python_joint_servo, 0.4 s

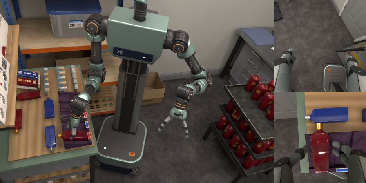R joints 5 -6 100 -19 -98 150, 469 -260 108, 12 -23 -97, -90 -45 0, 62, tips 0 -40 145, 12 39 146, -12 39 146. L joints -10 41 137 32 -92 119, 421 311 252, 43 0 -90, 0 -100 0, 126, tips 0 75 145, 12 -74 147, -12 -74 147. Torso joints 825. Base. Camera 1253 112 1331, -71 -3 -71, -17 98 13
right.servo_j([0.089, -0.102, 1.752, -0.336, -1.710, 2.614])
right.gripper.move(0.062)
right.move_thumb(0.000, -0.040, 0.145)
right.move_index(0.012, 0.039, 0.146)
right.move_middle(-0.012, 0.039, 0.146)
left.servo_j([-0.181, 0.712, 2.389, 0.557, -1.614, 2.072])
left.gripper.move(0.126)
left.move_thumb(0.000, 0.075, 0.145)
left.move_index(0.012, -0.074, 0.147)
left.move_middle(-0.012, -0.074, 0.147)
torso.move(0.825)
base.move(0.000, 0.000, 0.000)

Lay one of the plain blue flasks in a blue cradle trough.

right.servo_j([0.092, -0.115, 1.776, -0.350, -1.736, 2.603])
left.servo_j([-0.182, 0.714, 2.389, 0.558, -1.613, 2.073])
